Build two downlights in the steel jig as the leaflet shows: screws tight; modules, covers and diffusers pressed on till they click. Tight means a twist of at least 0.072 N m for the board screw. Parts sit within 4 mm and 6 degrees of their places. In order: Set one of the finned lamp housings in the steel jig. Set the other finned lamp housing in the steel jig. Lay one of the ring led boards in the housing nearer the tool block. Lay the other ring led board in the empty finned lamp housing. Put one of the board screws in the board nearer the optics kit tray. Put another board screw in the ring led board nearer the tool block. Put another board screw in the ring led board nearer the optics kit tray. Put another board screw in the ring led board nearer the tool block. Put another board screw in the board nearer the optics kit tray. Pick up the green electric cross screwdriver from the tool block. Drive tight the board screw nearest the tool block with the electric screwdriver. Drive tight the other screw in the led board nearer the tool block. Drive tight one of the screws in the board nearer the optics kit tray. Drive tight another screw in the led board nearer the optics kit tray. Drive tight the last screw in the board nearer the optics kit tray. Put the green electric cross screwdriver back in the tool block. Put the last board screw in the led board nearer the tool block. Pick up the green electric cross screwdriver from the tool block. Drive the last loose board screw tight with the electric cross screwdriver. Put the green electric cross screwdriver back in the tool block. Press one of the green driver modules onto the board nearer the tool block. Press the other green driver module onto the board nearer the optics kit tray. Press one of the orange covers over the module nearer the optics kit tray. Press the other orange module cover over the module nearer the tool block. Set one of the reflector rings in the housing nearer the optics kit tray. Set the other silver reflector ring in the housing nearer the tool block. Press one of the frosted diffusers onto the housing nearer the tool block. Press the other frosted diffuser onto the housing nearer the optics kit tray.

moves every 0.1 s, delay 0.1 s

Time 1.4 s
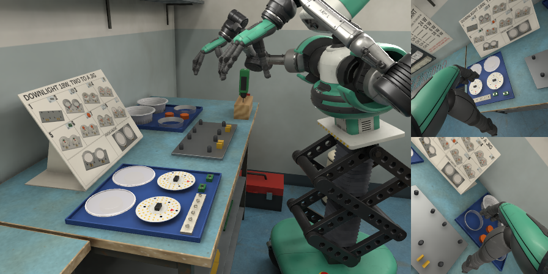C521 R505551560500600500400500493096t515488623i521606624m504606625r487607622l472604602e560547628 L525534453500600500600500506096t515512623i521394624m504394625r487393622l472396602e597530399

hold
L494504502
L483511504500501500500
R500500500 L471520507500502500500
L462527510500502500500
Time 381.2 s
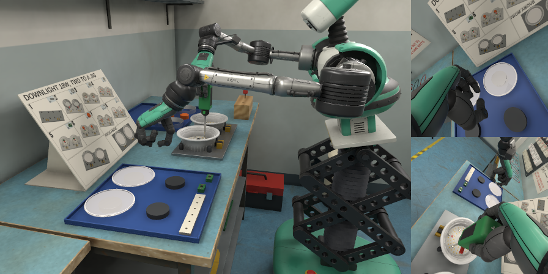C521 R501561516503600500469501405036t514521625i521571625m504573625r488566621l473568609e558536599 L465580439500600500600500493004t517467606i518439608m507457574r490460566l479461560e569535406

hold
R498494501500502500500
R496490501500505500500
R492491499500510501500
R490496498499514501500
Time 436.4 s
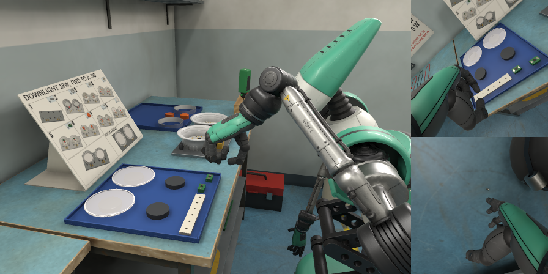C521 R611765572470559575520581444096t515508625i526638604m504622622r488587621l472589609e640638568 L509577407500600500597500477004t517467606i518439608m507457574r490460566l479461560e573579344

hold
R504505497500505501500
R508510494499511502500
R511514492499515502500
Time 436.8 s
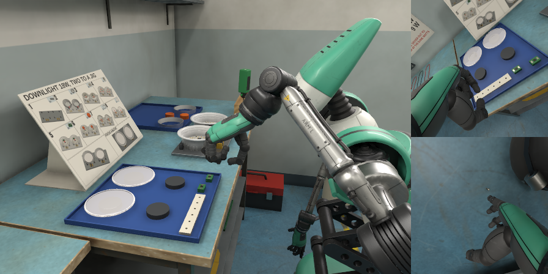C521 R612765572472559576518581444096t515508624i526642600m504622622r488587621l472589609e640639567 L509577407500600500597500477004t517467606i518439608m507457574r490460566l479461560e573579344

R511516492499517503500
R512517491498518503500
R513517491498518503500
R513517492499518503500
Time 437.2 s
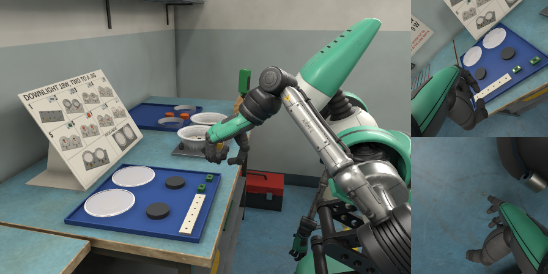C521 R617772568488560579502580440096t515508624i526642600m504622622r488587621l472589609e641644560 L509577407500600500597500477004t517467606i518439608m507457574r490460566l479461560e573579344

R513517491499517503500
R512515492498516502500
R510513493498515502500
R508510495499512502500
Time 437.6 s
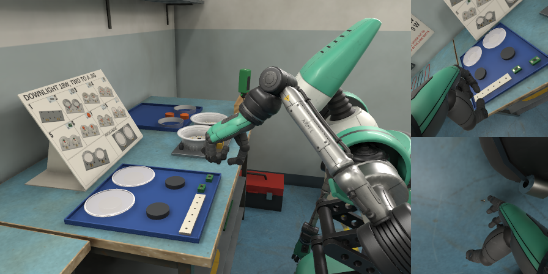C521 R622779565506561579484579440096t515508624i526642600m504622622r488587621l472589609e639649551 L509577407500600500597500477004t517467606i518439608m507457574r490460566l479461560e573579344

R506508496499509502500
R503504498
R501501499
hold
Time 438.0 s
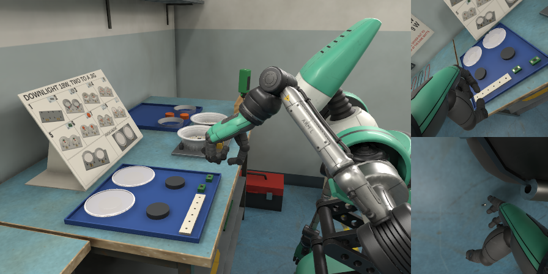C521 R625783563515563577474577442096t515508624i526642600m504622622r488587621l472589609e638651547 L509577407500600500597500477004t517467606i518439608m507457574r490460566l479461560e573579344

hold
Ri499492507
hold
Ri499494506
hold
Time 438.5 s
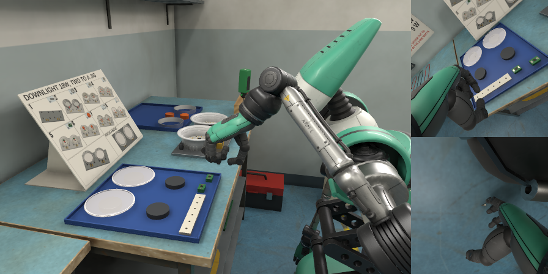C521 R625783563515563577474577442096t515508624i525634606m504622622r488587621l472589609e638651547 L509577407500600500597500477004t517467606i518439608m507457574r490460566l479461560e573579344

hold
hold
hold
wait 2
R502503500500504500500
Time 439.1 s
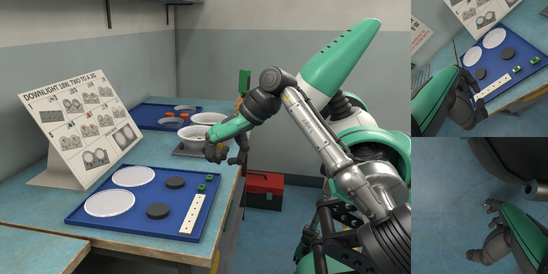C521 R625782563515563577474577442096t515508624i525634607m504622622r488587621l472589609e638651547 L509577407500600500597500477004t517467606i518439608m507457574r490460566l479461560e573579344

R503506499500508500500
R502508499500508500500
R502508499500506500500
R502508499
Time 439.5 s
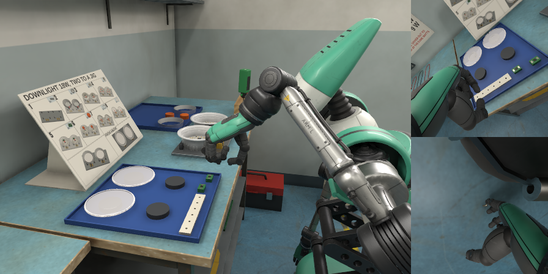C521 R626785563522562575469577445096t515508624i525634607m504622622r488587621l472589609e635653544 L509577407500600500597500477004t517467606i518439608m507457574r490460566l479461560e573579344

R501507499
hold
hold
hold
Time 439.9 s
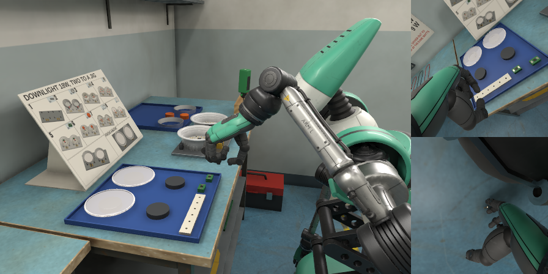C521 R627787563523563575468577445096t515508624i525634607m504622622r488587621l472589609e631655540 L509577407500600500597500477004t517467606i518439608m507457574r490460566l479461560e573579344

hold
R500501500
hold
R500501500
R500501500
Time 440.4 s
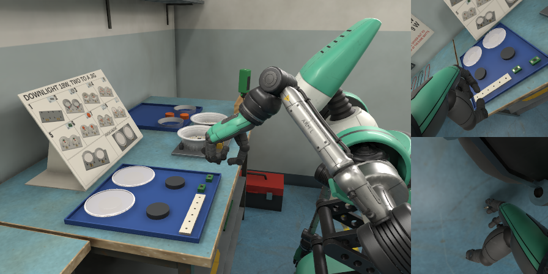C521 R627788563523563574468577445096t515508624i525634607m504622622r488587621l472589609e630655539 L509577407500600500597500477004t517467606i518439608m507457574r490460566l479461560e573579344

hold
hold
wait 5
R500501500
hold
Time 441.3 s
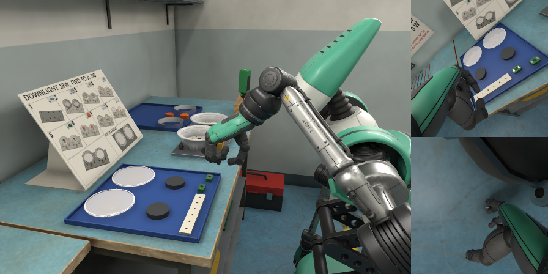C521 R627788563523563575468577445096t515508624i525634607m504622622r488587621l472589609e629655538 L509577407500600500597500477004t517467606i518439608m507457574r490460566l479461560e573579344

R500500500
hold
hold
hold
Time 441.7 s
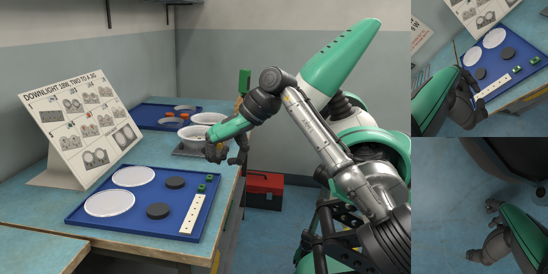C521 R627788563523563575468577445096t515508624i525634607m504622622r488587621l472589609e628656538 L509577407500600500597500477004t517467606i518439608m507457574r490460566l479461560e573579344

hold
hold
R500501500
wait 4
Re497500497
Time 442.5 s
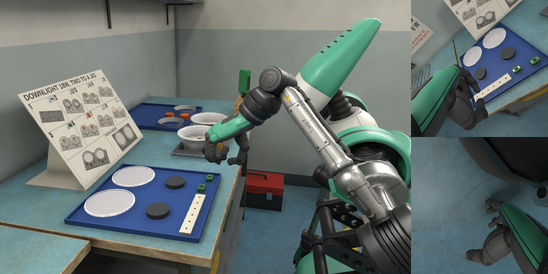C521 R627789563523563575468577445096t515508624i525634607m504622622r488587621l472589609e627656537 L509577407500600500597500477004t517467606i518439608m507457574r490460566l479461560e573579344

R500500500
R500500499
hold
hold
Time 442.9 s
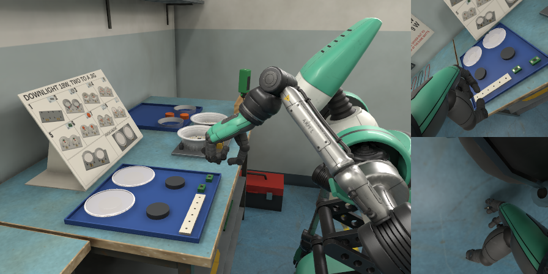C521 R627789563523563575468577445096t515508624i525634607m504622622r488587621l472589609e626656536 L509577407500600500597500477004t517467606i518439608m507457574r490460566l479461560e573579344

R500500500
hold
hold
hold
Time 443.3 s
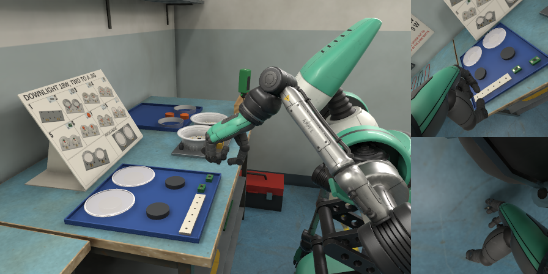C521 R627789563523563575468577445096t515508624i525634607m504622622r488587621l472589609e626656536 L509577407500600500597500477004t517467606i518439608m507457574r490460566l479461560e573579344

R500500500
hold
hold
R500501500m499500500
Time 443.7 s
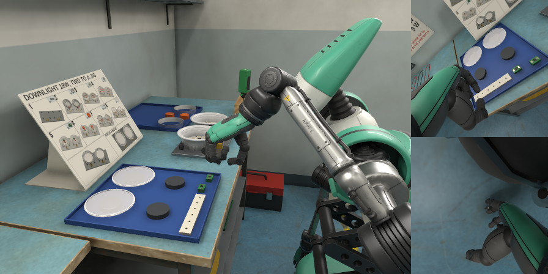C521 R627789563523563575468577445096t515508624i525634607m504622622r488587621l472589609e626656536 L509577407500600500597500477004t517467606i518439608m507457574r490460566l479461560e573579344

hold
hold
Rm500501500
Rm501502499
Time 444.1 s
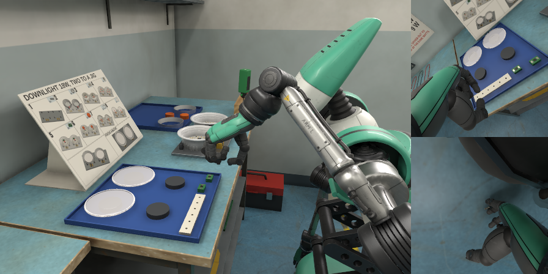C521 R627789563523563575468577445096t515508624i525634607m503621623r488587621l472589609e624656534 L509577407500600500597500477004t517467606i518439608m507457574r490460566l479461560e573579344

hold
Rm502503499
Rm502503499
R499499501m502503499
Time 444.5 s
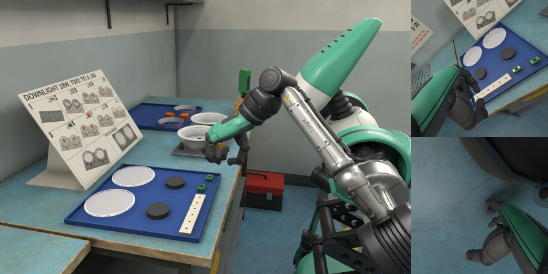C521 R627789563523563575468577445096t515508624i525634607m504621622r488587621l472589609e624656534 L509577407500600500597500477004t517467606i518439608m507457574r490460566l479461560e573579344

hold
R500500501500500500500
Rm500501499
Rm499500499
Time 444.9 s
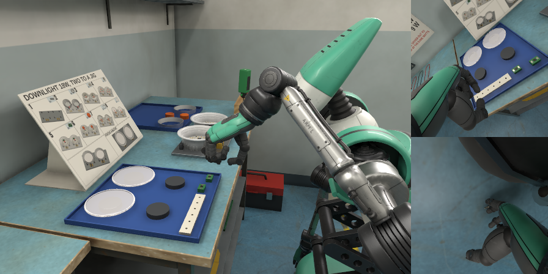C521 R626789564523563574467577445096t515508624i525634607m505623622r488587621l472589609e624656535 L509577407500600500597500477004t517467606i518439608m507457574r490460566l479461560e573579344

Rm498500500
Rm497499500
Rm499499501
hold
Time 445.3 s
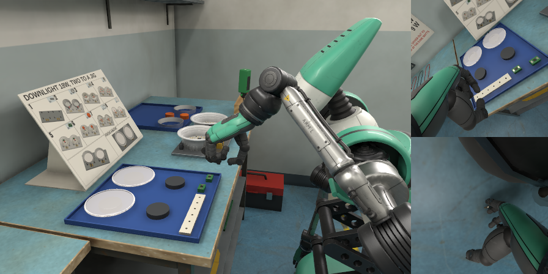C521 R626789563523563574468577445096t515508624i525634607m503622622r488587621l472589609e624656535 L509577407500600500597500477004t517467606i518439608m507457574r490460566l479461560e573579344

Rm501500501
R500500500m501500500
hold
hold
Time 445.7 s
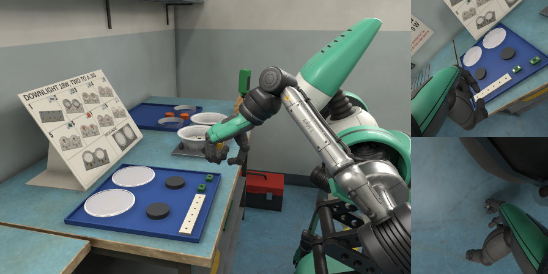C521 R626789564523563575468577445096t515508624i525634607m504622623r488587621l472589609e624656534 L509577407500600500597500477004t517467606i518439608m507457574r490460566l479461560e573579344

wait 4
R499501500
Re493501496
R500500500
Re498499498
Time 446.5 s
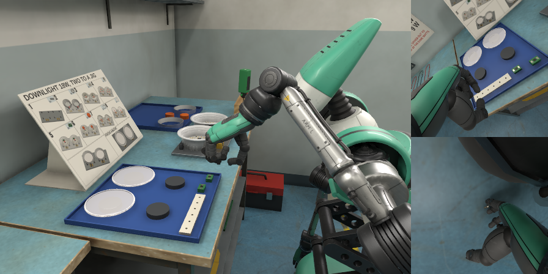C521 R626790563523563575468577445096t515508624i525634607m504622622r488587621l472589609e622657534 L509577407500600500597500477004t517467606i518439608m507457574r490460566l479461560e573579344

hold
hold
R502496498
R501491499e541492521
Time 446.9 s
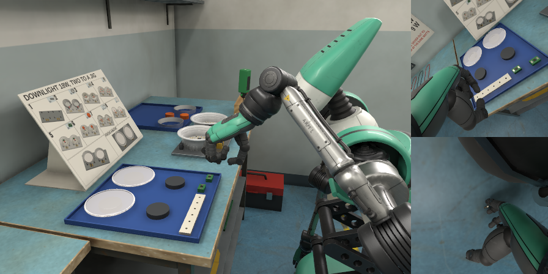C521 R626789563523563574468577445096t515508624i525634607m504622622r488587621l472589609e622657533 L509577407500600500597500477004t517467606i518439608m507457574r490460566l479461560e573579344

R498487500499498500500e539490520
R491487499500493500500
R488490495500488500500
R485495492500485500500
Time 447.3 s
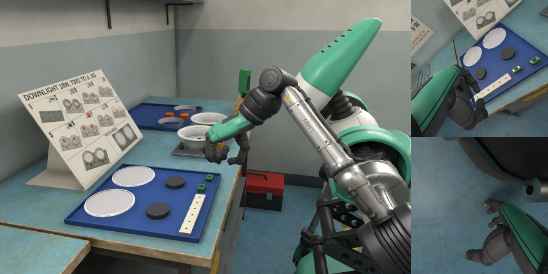C521 R625785563520563575470577444096t515508624i525634607m504622622r488587621l472589609e636653541 L509577407500600500597500477004t517467606i518439608m507457574r490460566l479461560e573579344

R484498492499484500500
R483498492499484500500
R485498493500486500500
R489499494500489501500
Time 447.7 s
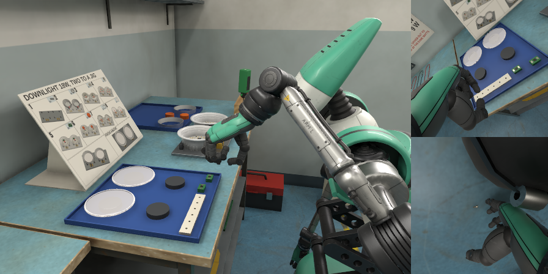C521 R618783560503564577483576438096t515508624i525634607m504622622r488587621l472589609e637652543 L509577407500600500597500477004t517467606i518439608m507457574r490460566l479461560e573579344

R492500496500492501500
hold
hold
hold
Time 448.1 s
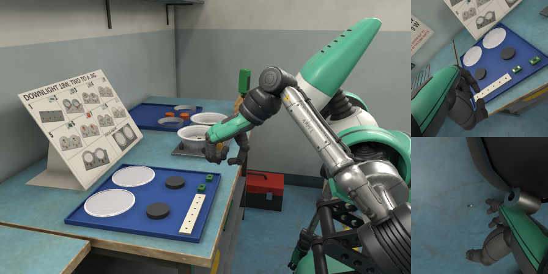C521 R614783558493563577490576436096t515508624i525634607m504622622r488587621l472589609e637652543 L509577407500600500597500477004t517467606i518439608m507457574r490460566l479461560e573579344

B502500496
B507501483
B515503465
B522505449
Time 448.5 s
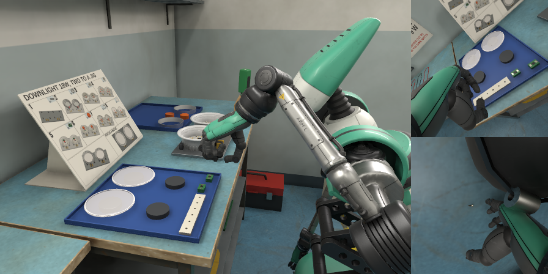C521 R615783559495563577488576437096t515508624i525634607m504622622r488587621l472589609e637652543 L506577411500600500596500473004t517467606i518439608m507457574r490460566l479461560e570579346

R500500500 B526505439
B527505436
B525504441
B520504452
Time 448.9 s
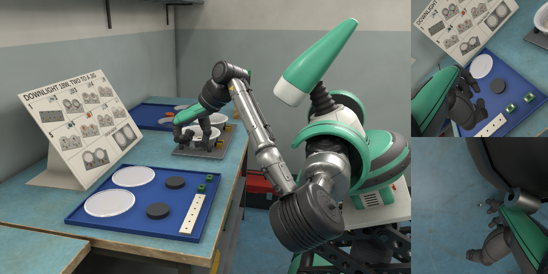C521 R622783563509563577477576440096t515508624i525634607m504622622r488587621l472589609e641652544 L488577437500600500590500457004t517467606i518439608m507457574r490460566l479461560e542579360

B513503469
B505501486
R500499500500500500500
hold
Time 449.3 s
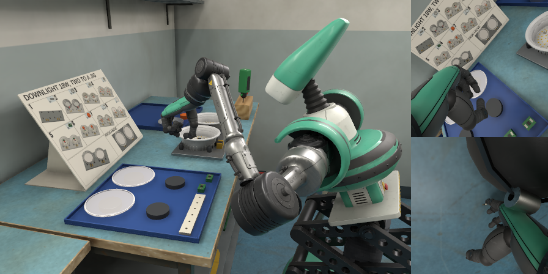C521 R625783564515563576473576442096t515508624i525634607m504622622r488587621l472589609e643652544 L482578448500600500587500450004t517467606i518439608m507457574r490460566l479461560e526579371

hold
hold
hold
hold
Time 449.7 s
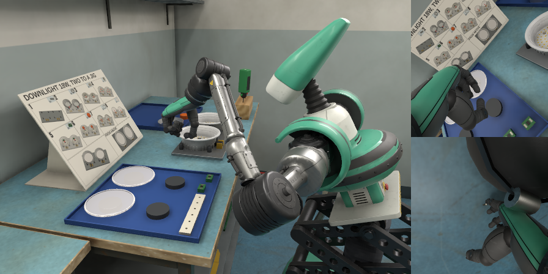C521 R625783564515563576473576441096t515508624i525634607m504622622r488587621l472589609e643652544 L483577449500600500587500450004t517467606i518439608m507457574r490460566l479461560e526579371

hold
hold
hold
Re501501496 L500500500
R500500499 Le505496497
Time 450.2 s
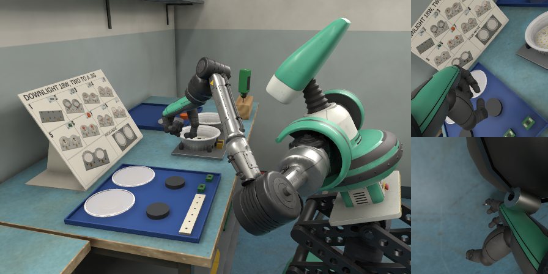C521 R625783564515563576473576441096t515508624i525634607m504622622r488587621l472589609e643652544 L483577448500600500587500450004t517467606i518439608m507457574r490460566l479461560e526579371

Re502501494 Le502499499
R500500500 Le504497499
Re505502500 Le507492497
hold
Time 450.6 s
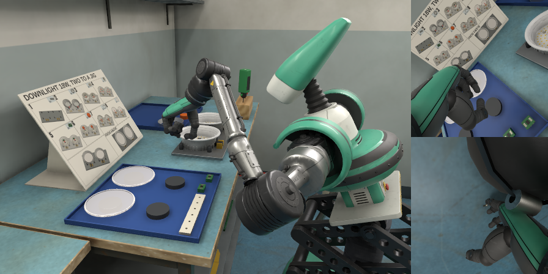C521 R626783564515563576473576441096t515508624i525634607m504622622r488587621l472589609e644653542 L483578448500600500587500450004t517467606i518439608m507457574r490460566l479461560e527578370

hold
R498502501499500499500
R498506501498500498500
R497508501497501498500
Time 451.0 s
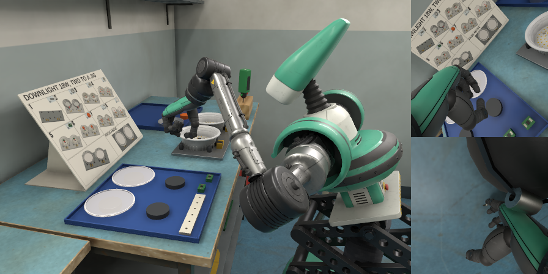C521 R625784564515564575473576441096t515508624i525634607m504622622r488587621l472589609e644653542 L483577448500600500587500450004t517467606i518439608m507457574r490460566l479461560e529576370

R498508500497501498500
R498508501
R499507501498500499500
R499507500
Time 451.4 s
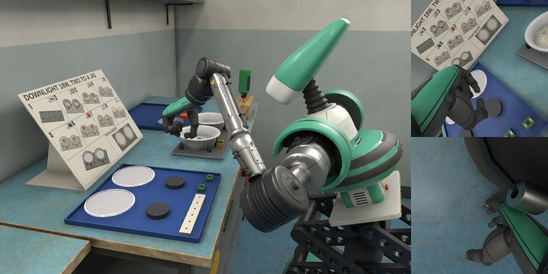C521 R624788565517566573475575439096t515508624i525634607m504622622r488587621l472589609e636655542 L483577448500600500587500450004t517467606i518439608m507457574r490460566l479461560e529576370

R500506499
R500504499
hold
R500500500
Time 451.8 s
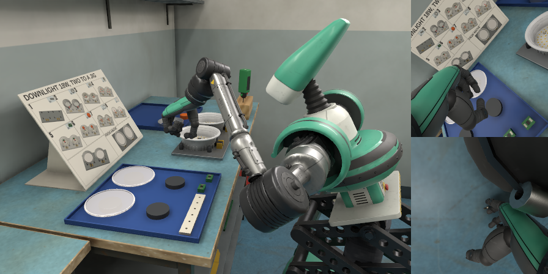C521 R624790565518567573475574438096t515508624i525634607m504622622r488587621l472589609e629656540 L483577448500600500587500450004t517467606i518439608m507457574r490460566l479461560e529576370

hold
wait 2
R500501500
hold
R499501500
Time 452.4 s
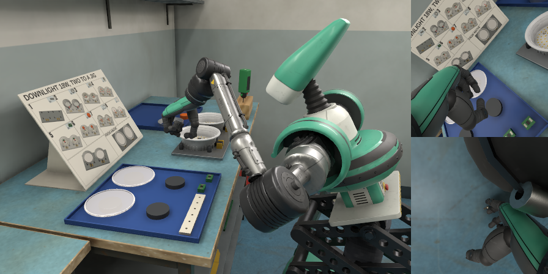C521 R624790565518567572475574438096t515508624i525634607m504622622r488587621l472589609e628657539 L483577448500600500587500450004t517467606i518439608m507457574r490460566l479461560e529576370

hold
hold
hold
hold
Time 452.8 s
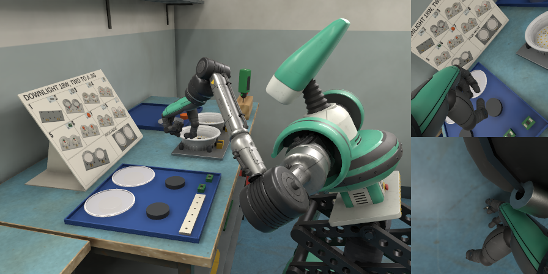C521 R624791565518567572475574438096t515508624i525634607m504622622r488587621l472589609e627657539 L483577448500600500587500450004t517467606i518439608m507457574r490460566l479461560e529576370

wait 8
R500501500
hold
hold
R500500500m500502500e494500498
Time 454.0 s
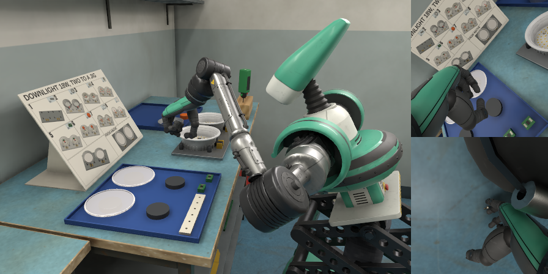C521 R624791565518567572475574438096t515508624i525634607m504621623r488587621l472589609e624657538 L483577448500600500587500450004t517467606i518439608m507457574r490460566l479461560e529576370

hold
Ri500500499m501503499
Rm501505498
Rm501506497
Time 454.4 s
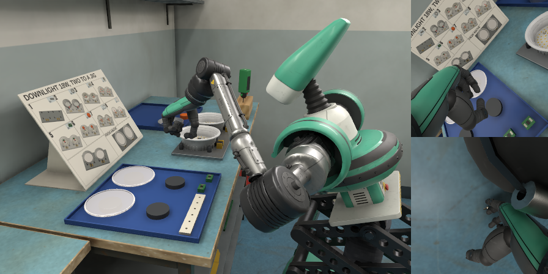C521 R624791565517567572475574437096t515508624i525634607m504620623r488587621l472589609e623657538 L483577448500600500587500450004t517467606i518439608m507457574r490460566l479461560e529575369

Ri499495505m501508497
Ri498493506m501509496
Rm501510496
Ri499495504m501511495
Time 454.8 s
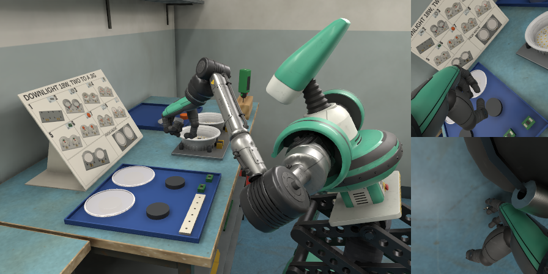C521 R624791565517567572475574437096t515508624i525634607m504621623r488587621l472589609e623657538 L483577448500600500587500450004t517467606i518439608m507457574r490460566l479461560e529575369

Ri500501500m500511495
Ri501502498m500512494
Rm499513494
Ri501502498
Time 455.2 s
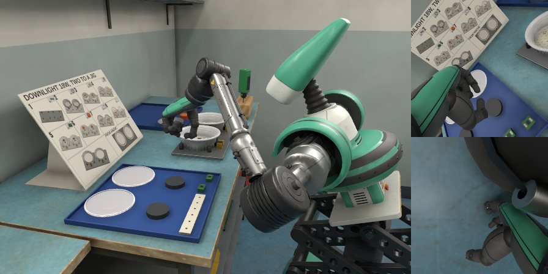C521 R624791565517567572475574437096t515508624i523628612m504621623r488587621l472589609e623657538 L483577448500600500587500450004t517467606i518439608m507457574r490460566l479461560e529575369

Ri500504497m499513494
hold
Ri500504497m500513494
hold
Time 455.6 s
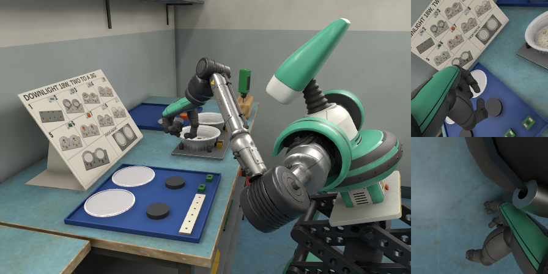C521 R624791565517567572475574437096t515508624i524629612m504621622r488587621l472589609e623657538 L483577448500600500587500450004t517467606i518439608m507457574r490460566l479461560e529575369

Rm501513495
Ri500498502m501512495
Rm502512495
Rm501513494
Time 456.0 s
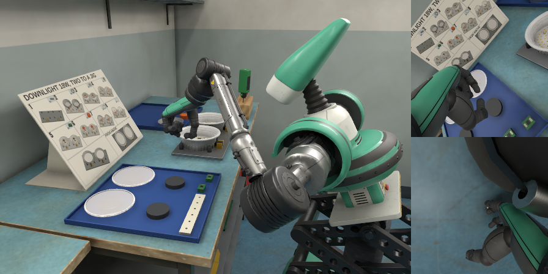C521 R624791565517567572475573437096t515508624i524630611m504621623r488587621l472589609e623657538 L483577448500600500587500450004t517467606i518439608m507457574r490460566l479461560e529575369

Rm501514494
Rm501515493
Rm500516492
Rm500517491
Rm499517490
Rm499518490
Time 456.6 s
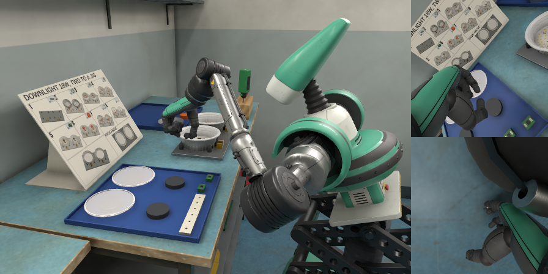C521 R624791565517568572474573437096t515508624i524628612m504621623r488587621l472589609e623657538 L483577448500600500587500450004t517467606i518439608m507457574r490460566l479461560e529575369

hold
Rm500515492
Rm500513494
Rm500511495
Ri500498501m501509497
Rm501507498
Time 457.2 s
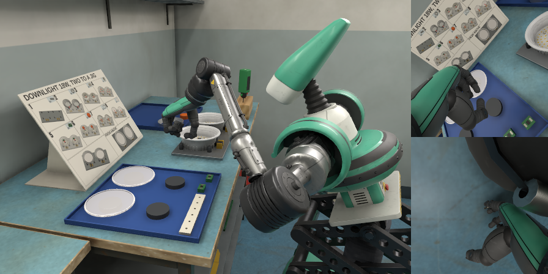C521 R624791565517567572475574437096t515508624i524628612m504622621r488587621l472589609e623657538 L483577448500600500587500450004t517467606i518439608m507457574r490460566l479461560e529575369

Rm501506499
Rm501506499
Rm500507498
Rm500509497
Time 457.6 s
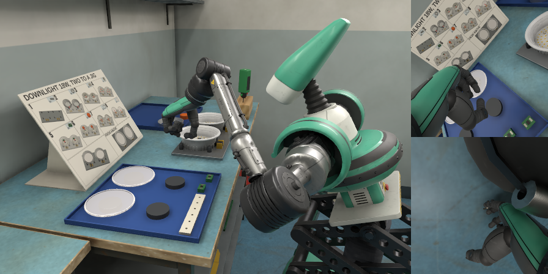C521 R624791565517567572475573437096t515508624i524626613m504620624r488587621l472589609e623657538 L483577448500600500587500450004t517467606i518439608m507457574r490460566l479461560e529575369

Rm499511495
Rm499513494
Rm499514492
Rm499516491
Rm499516491
